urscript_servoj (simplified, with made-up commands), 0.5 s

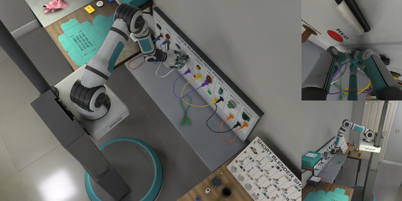R joints -17 64 105 51 -42 69, 662 51 209, 68 -34 -65, -33 -93 13, 5, tips 0 -9 140, 4 -1 138, 5 9 139, -4 13 142, -10 -10 142. Torso joints 956. Base. Camera -69 -649 1692, 25 38 -89, 75 -66 -7
servoj([-0.3041, 1.1182, 1.8322, 0.8980, -0.7386, 1.2008])
rq_move(247)
set_thumb([0.000, -0.009, 0.140])
set_index([0.004, -0.001, 0.138])
set_middle([0.005, 0.009, 0.139])
set_ring([-0.004, 0.013, 0.142])
set_little([-0.010, -0.010, 0.142])
set_torso([0.956])
set_base([0.000, 0.000, 0.0000])

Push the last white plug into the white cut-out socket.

servoj([-0.3060, 1.1173, 1.8366, 0.8935, -0.7421, 1.2065])
rq_move(198)
set_thumb([0.000, -0.029, 0.146])
set_index([0.027, -0.009, 0.146])
set_middle([0.017, 0.023, 0.146])
set_ring([-0.016, 0.023, 0.146])
set_little([-0.027, -0.010, 0.145])
set_base([0.000, 0.000, 0.0001])
